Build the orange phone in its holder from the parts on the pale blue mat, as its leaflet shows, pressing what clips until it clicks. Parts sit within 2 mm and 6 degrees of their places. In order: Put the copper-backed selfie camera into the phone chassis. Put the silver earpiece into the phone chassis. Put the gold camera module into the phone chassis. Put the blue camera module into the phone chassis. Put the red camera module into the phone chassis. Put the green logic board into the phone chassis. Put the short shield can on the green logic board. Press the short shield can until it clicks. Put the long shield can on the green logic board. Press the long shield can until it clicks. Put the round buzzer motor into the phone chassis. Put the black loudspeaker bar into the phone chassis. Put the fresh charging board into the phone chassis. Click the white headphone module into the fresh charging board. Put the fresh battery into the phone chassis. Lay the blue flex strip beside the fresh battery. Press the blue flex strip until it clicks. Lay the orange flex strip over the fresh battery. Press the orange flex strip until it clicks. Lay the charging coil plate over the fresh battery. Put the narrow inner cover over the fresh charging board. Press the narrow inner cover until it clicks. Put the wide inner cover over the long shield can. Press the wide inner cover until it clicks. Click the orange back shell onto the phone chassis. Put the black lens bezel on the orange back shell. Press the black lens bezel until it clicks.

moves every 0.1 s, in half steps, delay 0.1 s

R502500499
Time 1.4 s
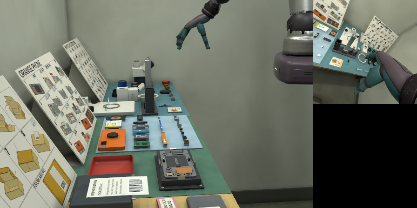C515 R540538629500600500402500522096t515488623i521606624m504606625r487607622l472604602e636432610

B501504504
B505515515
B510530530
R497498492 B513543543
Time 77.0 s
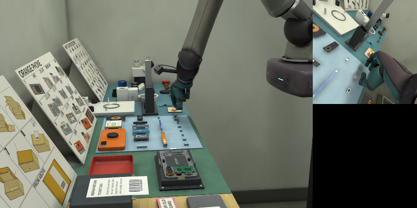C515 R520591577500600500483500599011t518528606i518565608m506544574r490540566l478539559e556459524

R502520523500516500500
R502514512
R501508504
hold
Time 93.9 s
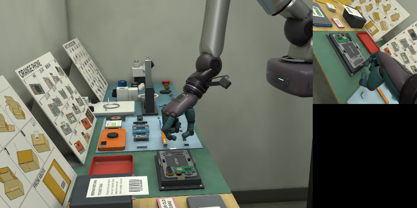C515 R517589493496600494413494451011t517529606i518565608m506544574r490541566l479539559e556456535

R510502607501580497500
R510502607501580497500
R509502605501580497500
R509502605500580496500
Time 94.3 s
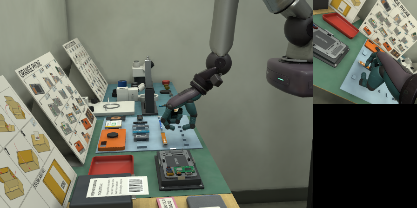C515 R518589512495600496400495498011t517529606i518565608m506544574r490541566l479539559e560453529

R509502605500580496500
R509502605500580494500
R508502604500580494500
R506502604500580494500
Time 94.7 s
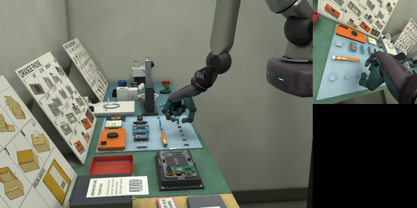C515 R519589529495600498409496541011t517529606i518565608m506544574r490541566l479539559e562452525

R508504604500580494500e490510497
R506504602500578494500
R508506602500576494500
R506508596499574496500
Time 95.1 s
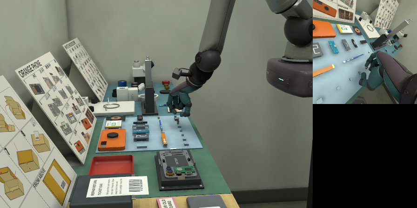C515 R520589551497600500444499583011t517529606i518565608m506544574r490541566l479539559e561453525

R506512585499564496500
R507518570499554496500
R505520549499538498500
R504522533499526498500
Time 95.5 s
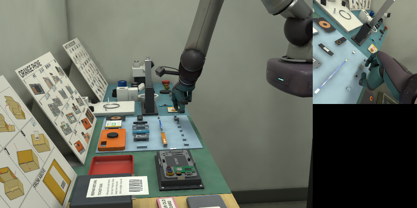C515 R521591566500600499482500598011t517529606i518565608m506544574r490541566l479539559e556455533

R502518516
R503516508
hold
R501504502
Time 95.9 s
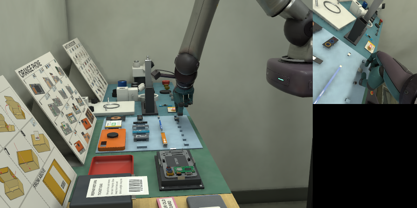C515 R521594570500600499494501600011t517529606i518565608m506544574r490541566l479539559e553459536

hold
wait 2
R500502500
R498504501
R496508500
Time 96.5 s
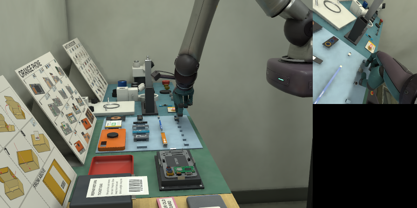C515 R521595571500600499494501600011t517529606i518565608m506544574r490541566l479539559e552459536

R494512500503500501500
R494512500
R496512501
R498510501
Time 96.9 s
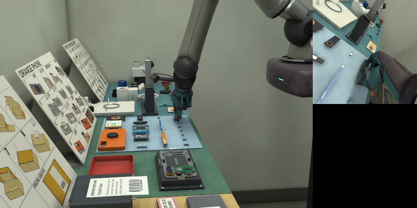C515 R520597570500600500494500600011t517529606i518565608m506544574r490541566l479539559e551462535

hold
hold
R503500501
hold
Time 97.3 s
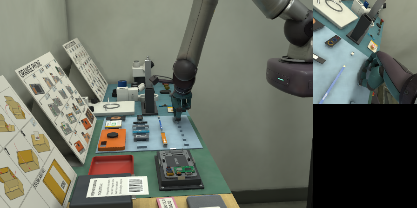C515 R519598570500600500494500600011t517529606i518565608m506544574r490541566l479539559e550463535

hold
hold
hold
Rt500505500i500495500
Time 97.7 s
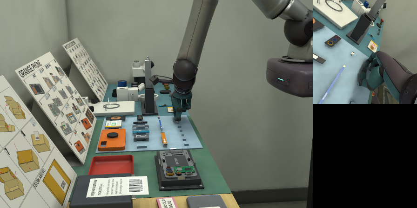C515 R520598570500600500494500600011t517529606i518565608m506544574r490541566l479539559e550463535

hold
Ri500495500
Ri501495500
Rt500501500i501495500
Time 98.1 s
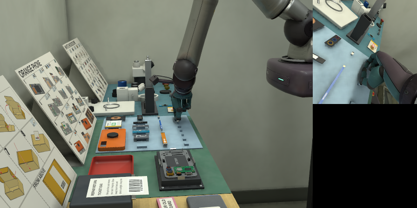C515 R520598570500600500494500600005t517532606i518561608m506544574r490541566l479539559e550463535

Rt500496500i501495500
Rt500499499i500499499
Rt500501499m500500498r500500499l500500499
Ri500499499r500500498l500501498
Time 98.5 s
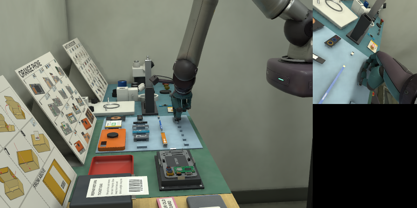C515 R520598570500600500494500600004t517531606i519557608m506544574r490541566l479539559e550463535

Rm500500497
Rr500500498l500500498
R503496501
R501490502
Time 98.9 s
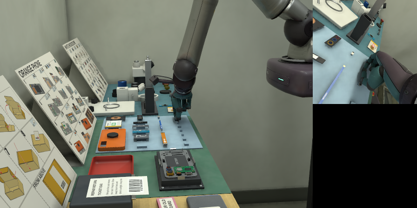C515 R520598570500600500494500600003t517533606i519557608m506544571r490541564l479540557e550463535

R503482501
R500474496
R501466487
R502464470
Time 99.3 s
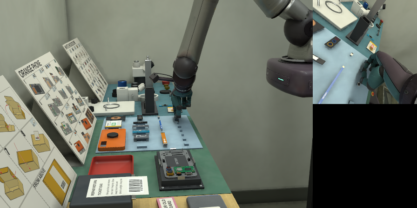C515 R520596570500600500494500600003t517533606i519557608m506544571r490540563l479539557e551461535

R502464448
R503470422
R504478394e520488461
R502486373e514496450
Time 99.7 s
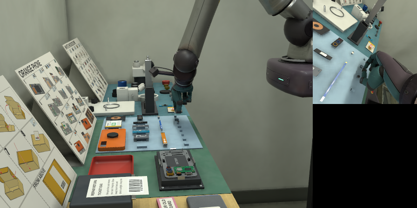C515 R519590564500600500494500600003t517533606i519557608m506544571r490540563l479539557e556456534

R503494356e508506442
R504498349e504514441
R505500345e501520440
R505500345e501522438
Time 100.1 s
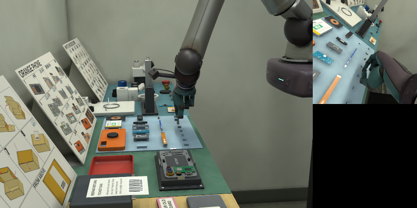C515 R520588538500600501494499600003t517533606i519557608m506544571r490540563l479539557e558456524

R505500345497498499500e500528436
R505500345
R503500346
R503498346
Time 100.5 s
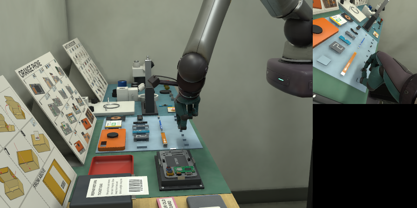C515 R520588513500600500493500600003t517533606i519557608m506544571r490540563l479539557e558461513

R503498346
R505500347500498500500e505556426
R504500349e510562422
R506504359
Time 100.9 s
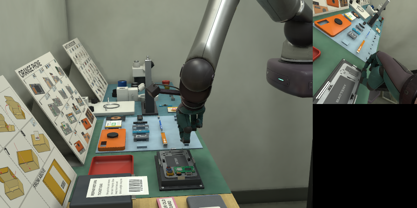C515 R520588481500600500493500600003t517533606i519557608m506544571r490540563l479539557e558470501

R504506377
R503510403
R503512427
R502512452
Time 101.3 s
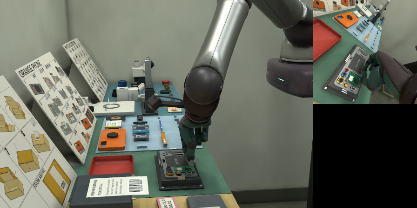C515 R521589458501600501492499600003t517533606i519557608m506544571r490540563l479539557e559481489

R503510473
R501508491
hold
hold
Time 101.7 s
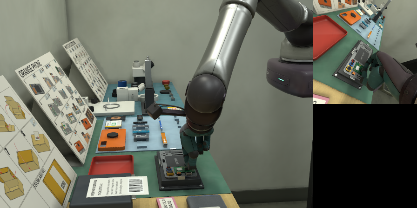C515 R521592452500600501492499600003t517533606i519557608m506544571r490540563l479539557e560487485

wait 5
R503496501
hold
hold
hold
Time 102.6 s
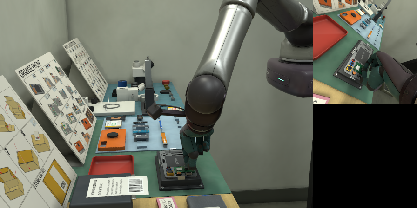C515 R521592451500600500492500600003t517533606i519557608m506544571r490540563l479539557e560487486

R501500502498502505500
R501500504495502508500
R501502504494504513500
R503502501494506513500
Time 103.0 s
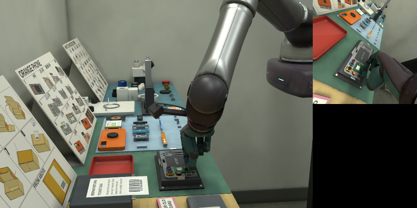C515 R521592451497600499493501600003t517533606i519557608m506544571r490540563l479539557e560486486

R503506501495504510500
R503506501
hold
R501502502
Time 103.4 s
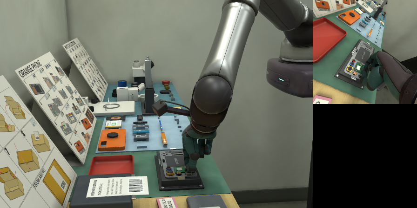C515 R520593451492600496495503600003t517533606i519557608m506544571r490540563l479539557e561484486

hold
hold
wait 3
Ri500499500
Rt500501500i500499500
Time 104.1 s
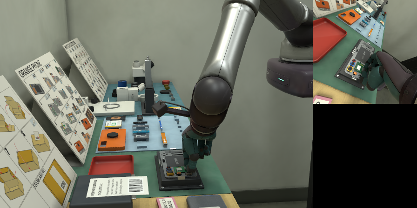C515 R520593451492600496495503600003t517533606i519557608m506544571r490540563l479539557e561485485

Rt500498500i500502500
Rt500495501i500504499
Ri499505499
Rt500499500i499505500m500500502r500500502l500500501
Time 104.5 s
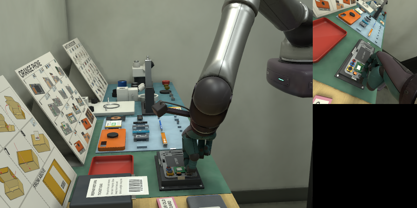C515 R520593451492600496495503600005t517531606i519559608m506544571r490540563l479539557e561485485

Rl500500502
Rm500500502r500500502
Rm500500502r500500502l500500502
R503496501
R503490501
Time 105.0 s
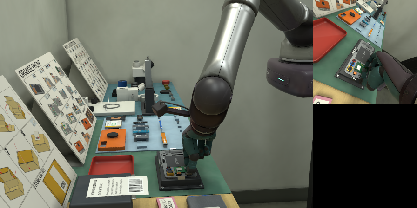C515 R520593451492600496495503600009t517530606i518564608m506544573r490540565l478539558e561485485

R503484501
R501482504
R501484504l501500500
R501488502
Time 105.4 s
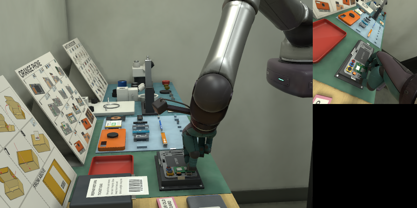C515 R520592451492600496495503600009t517530606i518564608m506543574r490540566l478539560e561483486

hold
R503496501
hold
hold
hold
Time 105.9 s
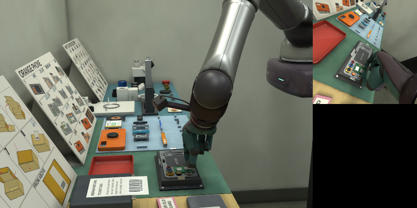C515 R520590451492600496495503600009t517530606i518564608m506543574r490540566l479539560e561483486

R501498502502500499500t500505500i501495500
R501500502504500499500
R501500502505498496500i500495500e504514488
R503502501506498493500t500502500i500495500
R503500501508496493500i500495500
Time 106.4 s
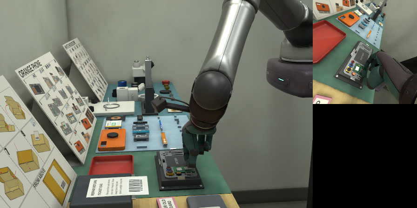C515 R520590451492600498495502600003t517534606i518560608m506543574r490540566l479539560e561484486

R501502502510496492500t500501500i501495500
R501504504510496492500t500502500i501494500
R501508502506498493500t500503500i501496499
R501510502t500504500i500497499
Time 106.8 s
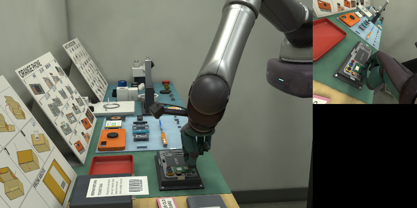C515 R521591452498600504492496600000t517536607i519554608m506543574r490540566l479539560e561487484

R503512501502500499500
R501510502t500504500
R503506501t500505500
Rt500502499i500498499r500500499
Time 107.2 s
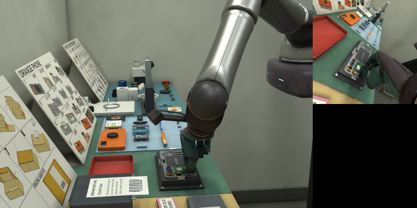C515 R521593452499600505492495600000t517539607i519552608m506543574r490540566l479539560e561490483

Rt501504497i501495497m500500497r500500497l500500498
Rt501505496i501493496
Rm500500497r500500497l501500497
Rm500500497r500500497
